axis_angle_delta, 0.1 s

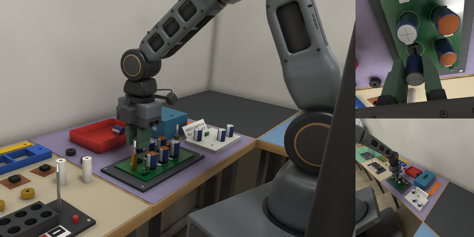R 419 166 73, 1 0 -100, -96 -28 -1, 24. Base. Camera -208 537 378, 75 -58 -32, -59 -80 7

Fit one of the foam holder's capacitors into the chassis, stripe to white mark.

position: 0.0 0.0 -0.7; gripper: 0.0
base: 0.0 0.0 0.0
